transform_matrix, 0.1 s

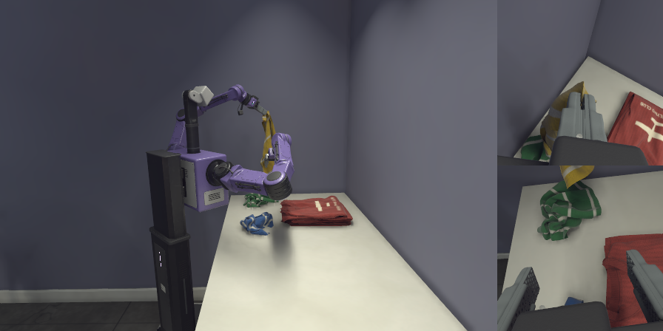R 412 -195 1109, 43 63 -65, 83 -56 0, 90. L 582 70 1357, 78 -25 -57, -31 -95 0, 2. Base. Camera -739 -1379 1456, 62 76 -21, 77 -64 -3
right matrix: 0.365 0.827 0.427 0.412 0.534 -0.562 0.632 -0.195 0.763 -0.003 -0.647 1.109; gripper: 0.090
left matrix: 0.544 -0.306 0.782 0.582 -0.176 -0.952 -0.250 0.070 0.821 -0.001 -0.571 1.357; gripper: 0.002
base: 0.000 0.000 0.000

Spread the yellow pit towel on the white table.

right matrix: 0.365 0.827 0.427 0.412 0.533 -0.562 0.633 -0.196 0.763 -0.003 -0.646 1.109
left matrix: 0.544 -0.304 0.782 0.582 -0.176 -0.953 -0.248 0.070 0.821 -0.003 -0.572 1.357; gripper: 0.000
base: -0.017 -0.001 0.097
